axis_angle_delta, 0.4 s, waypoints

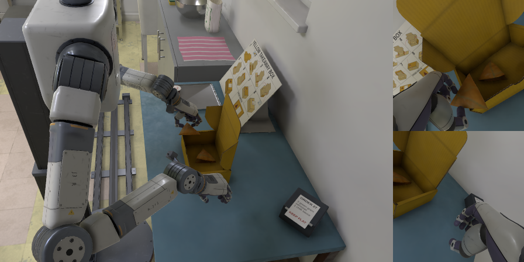R 406 -239 934, 13 5 -99, 93 33 14, 28, tips 15 25 124, 21 68 125, 4 69 125, -13 69 121, -27 71 109. L 379 145 893, 0 1 -100, -100 -2 0, 18, tips 17 -24 107, 17 -69 108, 6 -45 65, -10 -43 57, -22 -42 52. Base. Camera 196 -828 1761, 17 73 -67, 99 -15 8

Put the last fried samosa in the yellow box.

right position: 0.0 0.0 0.0; gripper: 2.7; thumb: 0.0 0.0 0.0; index: 0.0 0.0 0.0; little: 0.0 0.0 0.0
left position: 3.5 -7.0 -0.6; rotation: -0.91 0.39 -0.12 0.1; gripper: 0.2; thumb: 0.0 -0.3 -0.1; index: 0.1 0.4 -0.1; middle: 0.0 0.0 0.0; ring: 0.0 0.0 0.0; little: 0.0 0.1 0.1
base: 0.0 0.0 0.0
